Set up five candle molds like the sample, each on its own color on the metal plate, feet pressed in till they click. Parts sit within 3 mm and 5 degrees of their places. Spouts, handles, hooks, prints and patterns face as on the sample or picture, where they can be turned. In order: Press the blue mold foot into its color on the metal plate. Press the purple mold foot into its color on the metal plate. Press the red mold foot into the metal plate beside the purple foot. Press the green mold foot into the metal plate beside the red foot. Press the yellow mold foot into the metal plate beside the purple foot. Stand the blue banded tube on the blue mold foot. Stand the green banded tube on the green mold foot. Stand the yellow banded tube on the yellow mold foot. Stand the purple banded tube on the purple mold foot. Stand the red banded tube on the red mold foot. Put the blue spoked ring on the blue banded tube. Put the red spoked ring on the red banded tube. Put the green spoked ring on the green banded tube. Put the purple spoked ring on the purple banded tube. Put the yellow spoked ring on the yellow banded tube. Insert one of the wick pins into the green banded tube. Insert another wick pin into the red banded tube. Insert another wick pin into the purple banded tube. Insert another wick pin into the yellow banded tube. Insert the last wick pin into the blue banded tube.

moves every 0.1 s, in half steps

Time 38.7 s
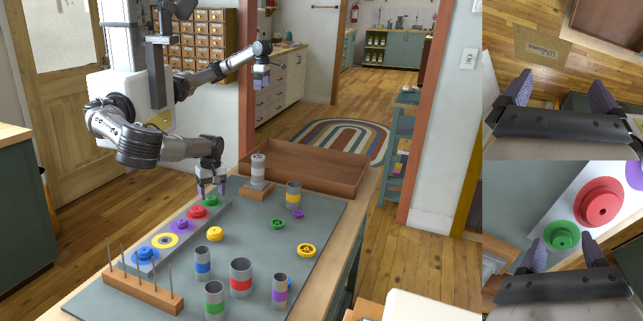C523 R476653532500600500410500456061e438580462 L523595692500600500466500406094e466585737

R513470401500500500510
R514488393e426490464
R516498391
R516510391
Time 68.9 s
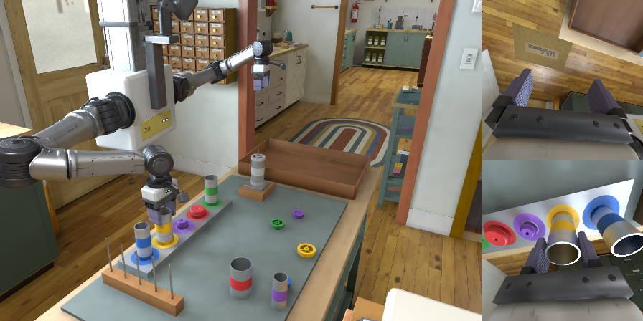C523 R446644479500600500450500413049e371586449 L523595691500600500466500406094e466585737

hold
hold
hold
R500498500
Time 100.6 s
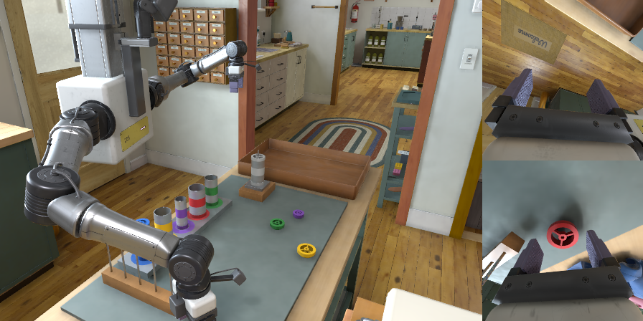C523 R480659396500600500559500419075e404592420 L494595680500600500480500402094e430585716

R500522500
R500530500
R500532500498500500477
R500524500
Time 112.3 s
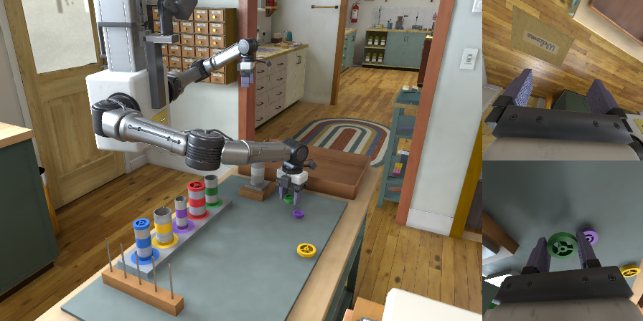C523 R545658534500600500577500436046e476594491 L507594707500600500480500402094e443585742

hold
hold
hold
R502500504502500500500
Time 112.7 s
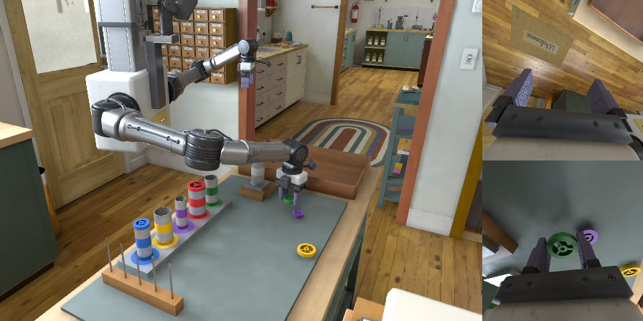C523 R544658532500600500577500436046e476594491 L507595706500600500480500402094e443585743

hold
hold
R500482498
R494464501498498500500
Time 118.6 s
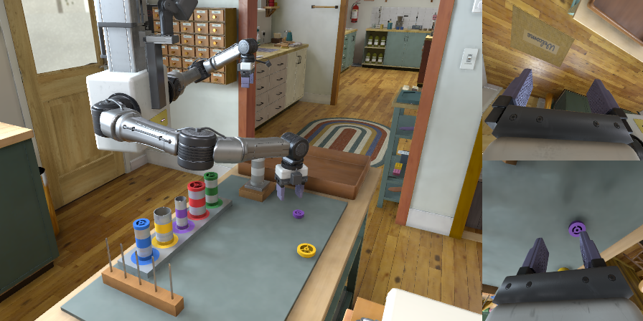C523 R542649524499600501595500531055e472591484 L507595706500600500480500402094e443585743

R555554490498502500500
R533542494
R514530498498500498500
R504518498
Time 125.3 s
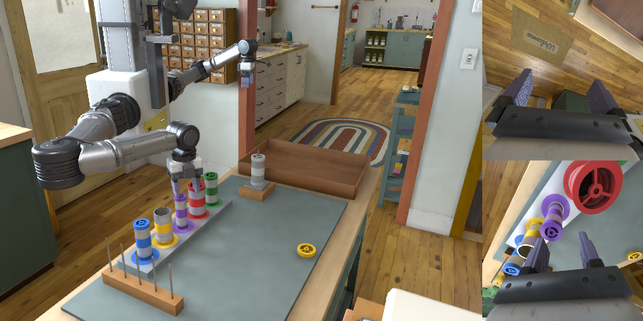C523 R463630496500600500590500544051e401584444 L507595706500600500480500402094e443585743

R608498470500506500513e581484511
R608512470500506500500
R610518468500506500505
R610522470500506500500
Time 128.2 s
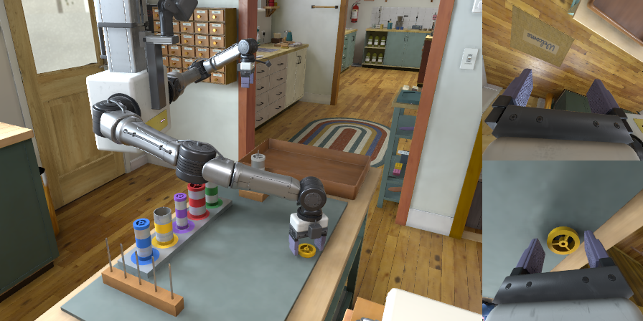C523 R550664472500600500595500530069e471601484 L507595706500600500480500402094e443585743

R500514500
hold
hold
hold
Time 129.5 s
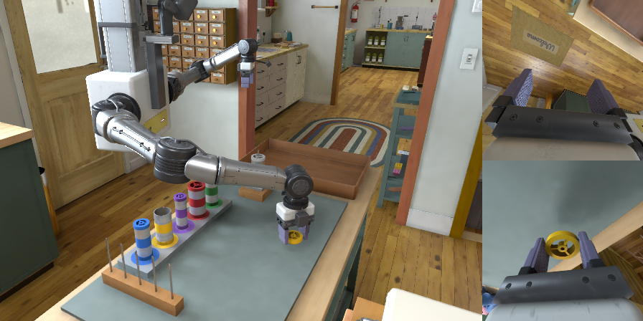C523 R538654473501600499592500540052e460593470 L507595706500600500480500402094e443585743

R400456509502476500500
R394462508502474502500
R392462508500474502500
R394462508500474502500
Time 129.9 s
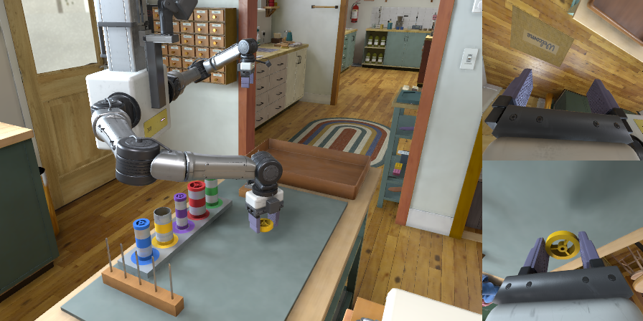C523 R519646474501600500584500554052e440587455 L507595706500600500480500402094e443585743

R394464508502476502500
R394468508502474502500
R394468508500474500500
R392470508500474500500
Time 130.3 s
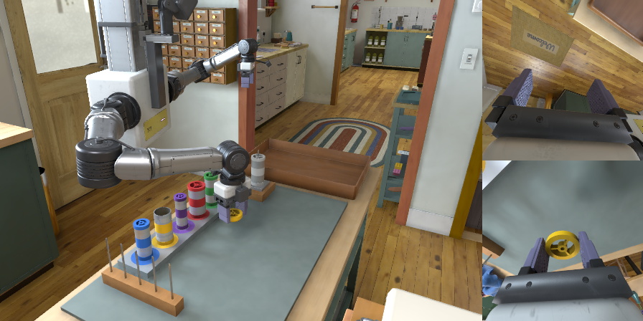C523 R494638476501600499571500570052e420585447 L507595706500600500480500402094e443585743

R392470508502474502500
R392472508502474502500
R392474508500474502500
R390478510500474502500
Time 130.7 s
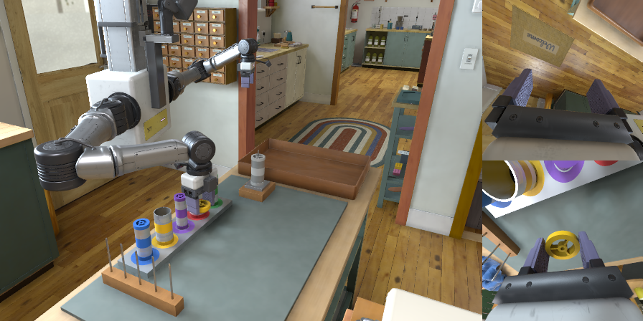C523 R471632478500600499557500582052e400585444 L507595706500600500480500402094e443585743

R390482510502474502500
R390484508502472500500
R403494507500476500500
R423506506500480502500e420516515 Le500498500
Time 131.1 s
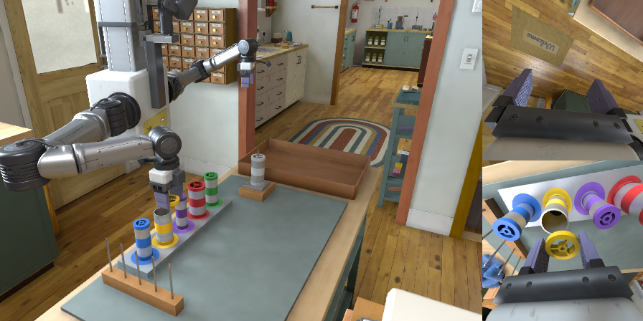C523 R450630479501600500541500591052e377586445 L507595706500600500480500402094e443585743

R451516505500488502500
R478518502500494500500
R494514499
R500508500
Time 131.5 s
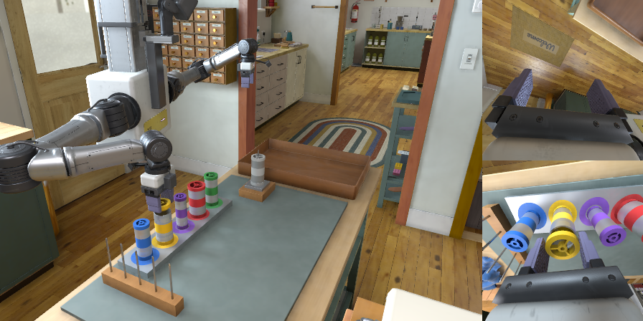C523 R445633480500600500537500593052e370588447 L507595706500600500480500402094e443585743

hold
hold
R500502500
R500508498
R500514498
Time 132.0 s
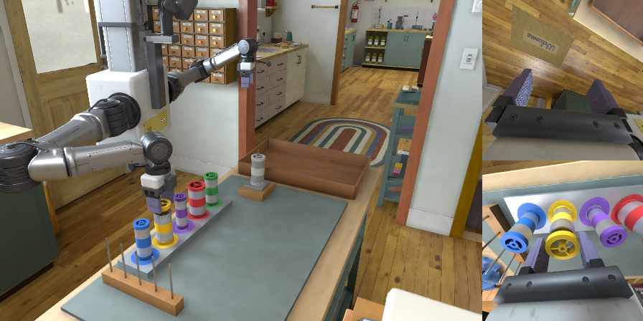C523 R445634480500600500537500593052e370588447 L507595706500600500480500402094e443584743

R500516500
R500514500
R502512500
R502510500
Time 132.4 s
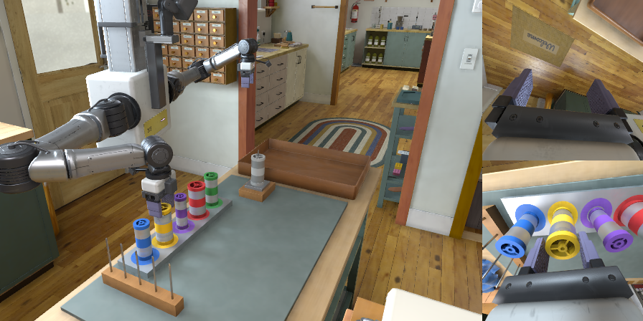C523 R445637479500600500537500593052e371588447 L507595706500600500480500402094e443584743

R500506500
hold
hold
R500502500500500500515
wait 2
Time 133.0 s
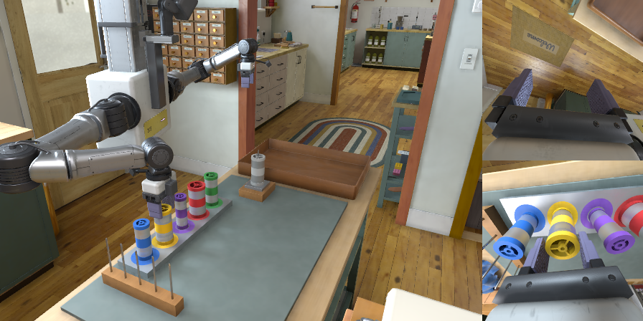C523 R446638479500600500537500593053e371588447 L507595706500600500480500402094e443584743

hold
hold
hold
R500490500
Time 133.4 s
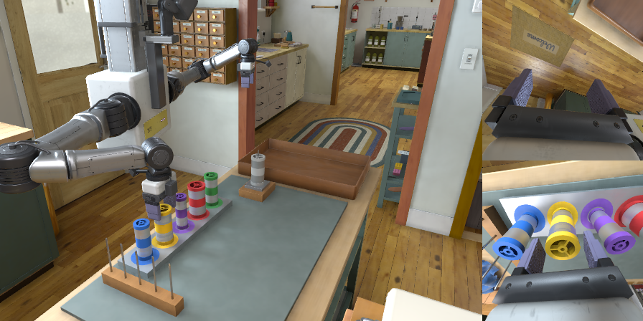C523 R446638479500600500537500593067e371588447 L507595706500600500480500402094e443585743

R498474500
R490458485500506500494
R472446459500516500500
R455448435500526500466e431516525
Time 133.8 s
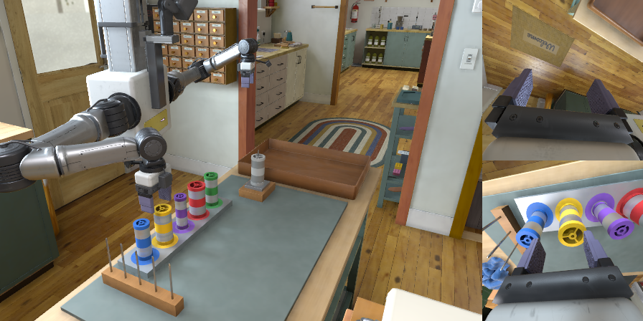C523 R442629474500600500544500590066e366588448 L507595706500600500480500402094e443585743

R445460419500532500500e422520532
R441472415502534502463e428518532
R439482411500534502500e434514533
R437492411500534502500e438510533
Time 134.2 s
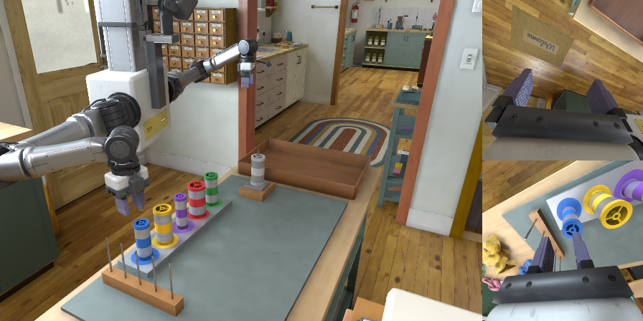C523 R429623455500600501565500576030e351592455 L507595706500600500480500402094e443585743

R439500411500534500500e444490532
R448514422498530500500
R460526441498522502500
R478530465498514500500
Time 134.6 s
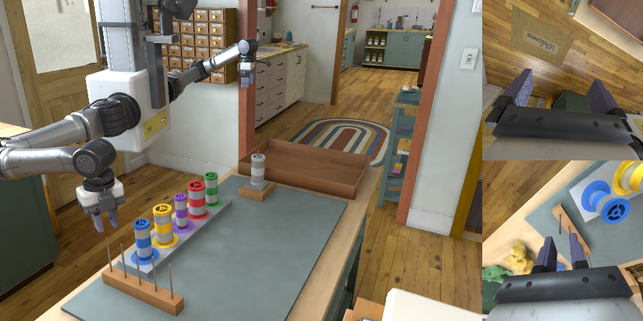C523 R420626442500600501577500563024e342591460 L507595706500600500480500402094e443585743

R492526485
R498518498
hold
R500504500
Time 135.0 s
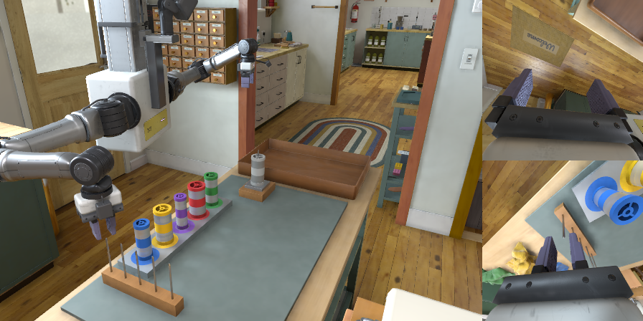C523 R419630440500600500579500561024e340591461 L507595706500600500480500402094e443584743

hold
R500500500
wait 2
R502512500
R502524500
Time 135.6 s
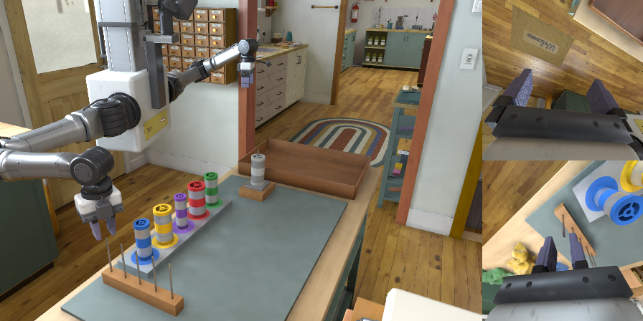C523 R419631440500600500579500561024e340591461 L507595706500600500480500402094e443584743

R500532500
R500532502500500500476
R500526502e502508500
R500514500
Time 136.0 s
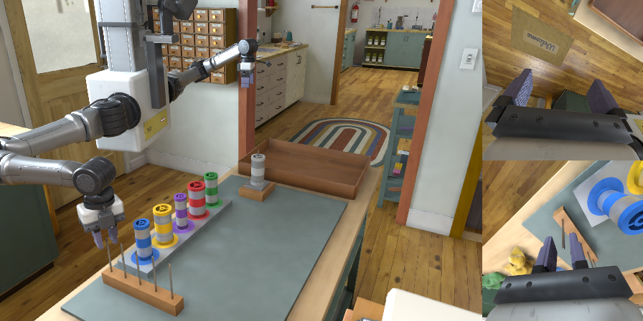C523 R419637440500600500579500561021e340591461 L507595706500600500480500402094e443584743

R500506498
hold
hold
hold
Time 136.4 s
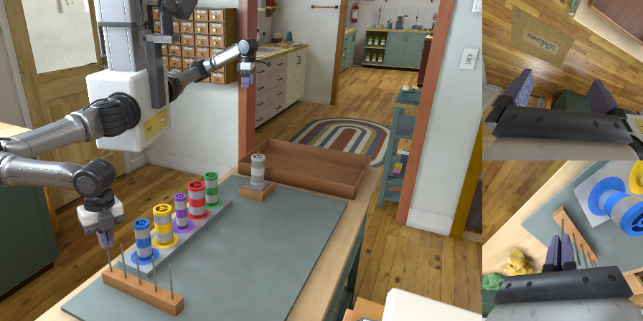C523 R419638440500600500579500561003e340592461 L507595706500600500480500402094e443584743

hold
hold
R500484502
R500466502
R500450500
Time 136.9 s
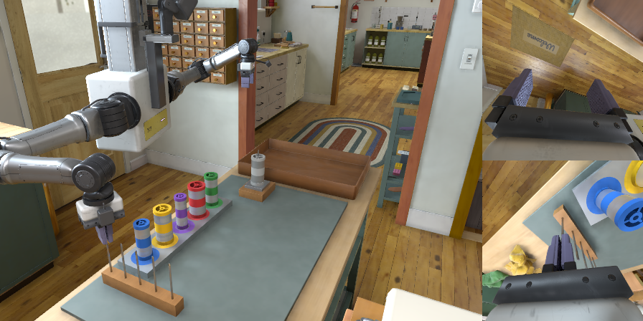C523 R419633440500600500579500561003e340591461 L507595706500600500480500402094e443584743

R500438500
R504418504
R509404513e513464487
R523404533e520442486 Le500502500
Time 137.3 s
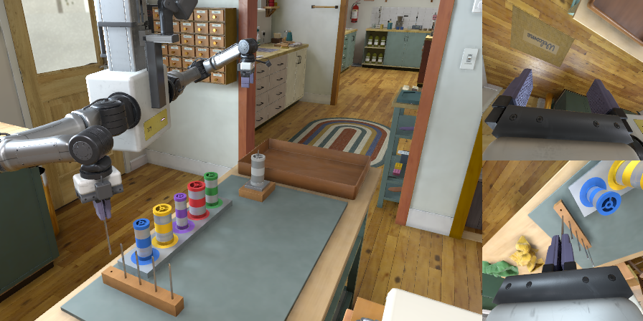C523 R420615442500600500579500561003e342587460 L507595706500600500480500402094e443584743

R534414554e526436485
R548432572e541448478
R555446583e556472470
R559460589502500500500e570492464
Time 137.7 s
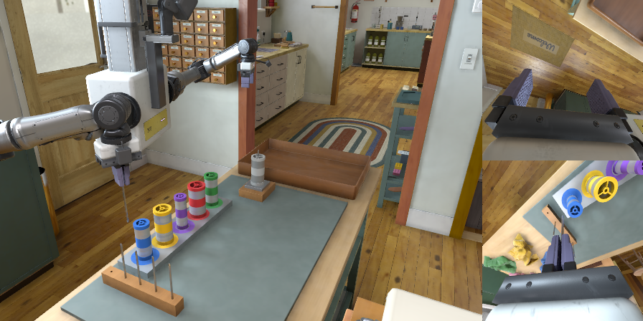C523 R429603455500600499579500561003e350577455 L507595706500600500480500402094e443584743

R562468591e587510457
R564476594
R564482594
R564488594
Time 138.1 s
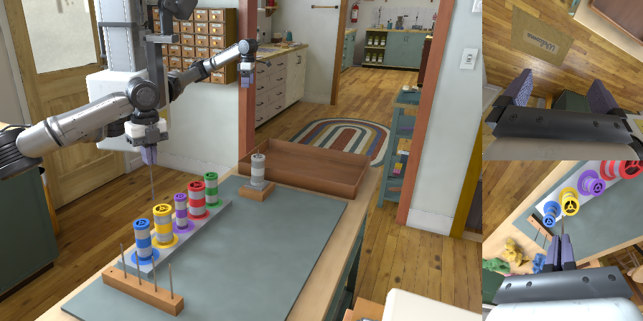C523 R442597475500600500579500561003e371580447 L507595706500600500480500402094e443584743

R564492594
R564496596
R562498597
R562502597e644502510 Le500502500
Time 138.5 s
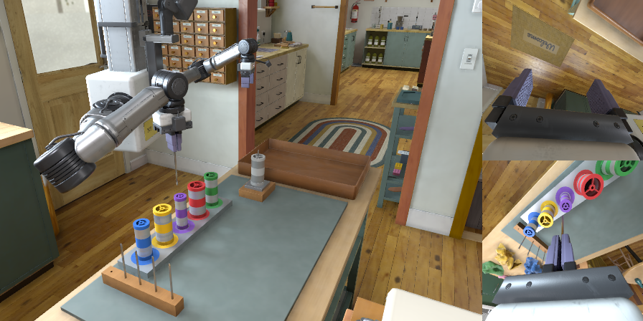C523 R456596497500600500579500561003e402585444 L507595706500600500480500402094e443584743

R560504597
R558506597
R555512599e599446533
R551514600e590434540
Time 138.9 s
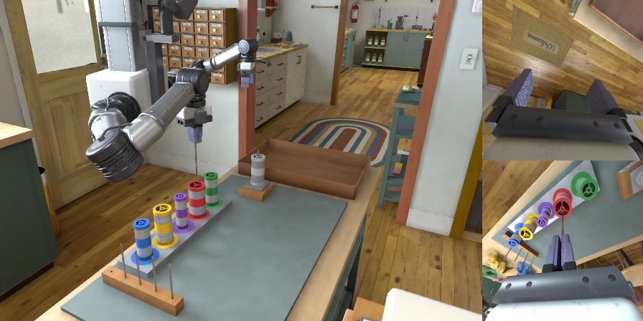C523 R468598518500600500579501561003e429582450 L507595707500600500480500402094e443585743

R549514598e593450547
R543518587e587476548
R531522566
R516522538
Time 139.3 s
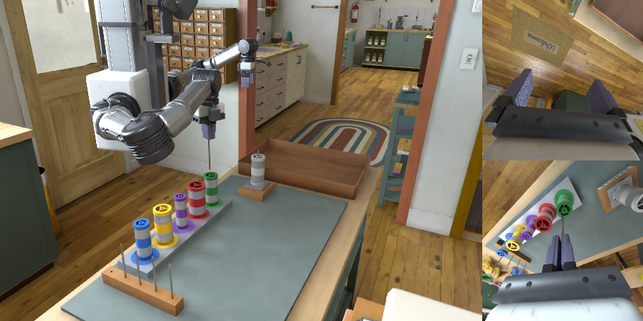C523 R476601535500600500579500561003e446575460 L507595706500600500480500402094e443585743

R506520515
R500512502
R500506500
hold
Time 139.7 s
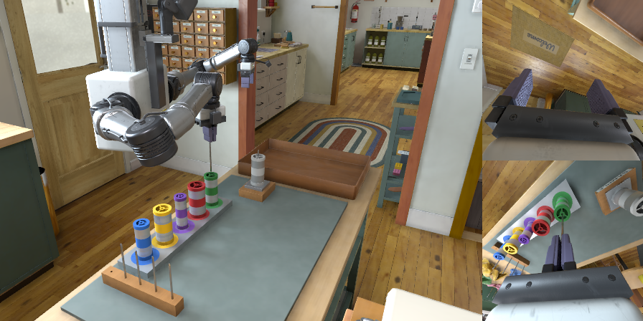C523 R476604536500600500579500561003e448576461 L507595706500600500480500402094e443585743

hold
R500500498
hold
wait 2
R498508500
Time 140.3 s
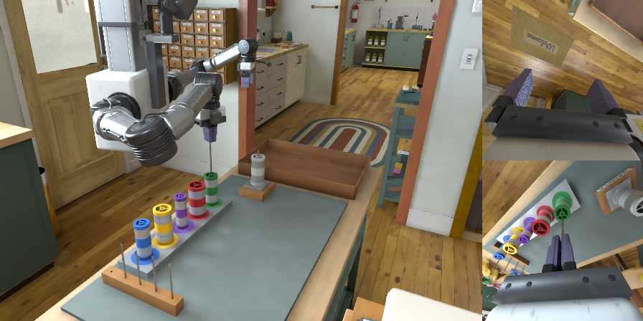C523 R476604535500600500579500561003e448576461 L507595706500600500480500402094e443585743

R498516500
R498520500
R498522500
R500536498
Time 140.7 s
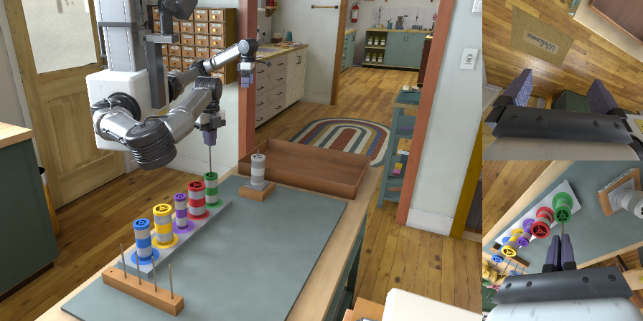C523 R476607535500600500579500561003e448579460 L507595706500600500480500402094e443585743

R500552498
R500570500
R500582500e496538496
R500576500
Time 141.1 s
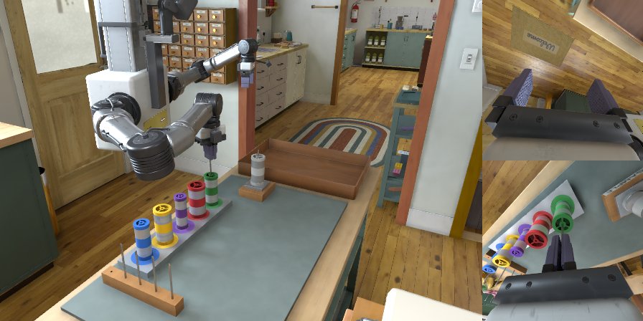C523 R476622535500600500579500561003e447586459 L507595706500600500480500402094e443585743

R500562498
R500546500
R500536500
R500528500
